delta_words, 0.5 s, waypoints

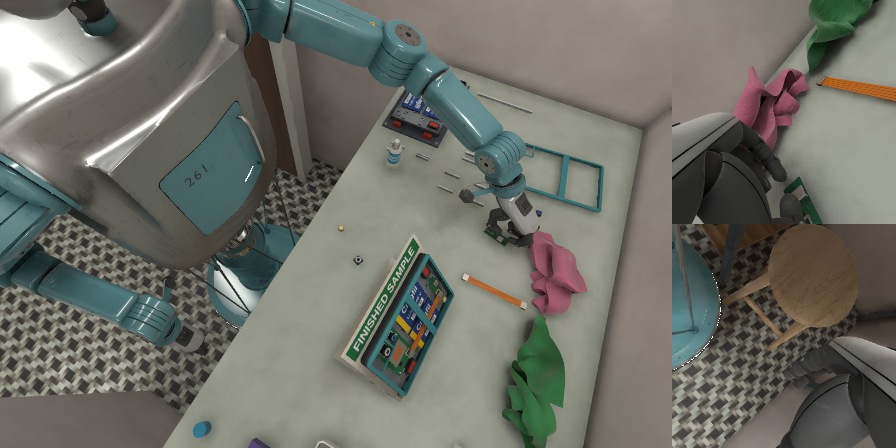R -405 831 100, -62 78 7, 72 61 -34, 96, tips 15 -12 123, 21 106 124, 4 106 125. L 375 689 301, 3 100 -3, -73 4 68, 7, tips 17 -31 107, 18 -63 108, 6 -44 75. Base. Camera 1544, -2 90 44, 100 2 0

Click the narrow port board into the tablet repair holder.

R right 0 L left 1 down 13 near 1 tipaway 0 close 5t500496500i500504500m500500501
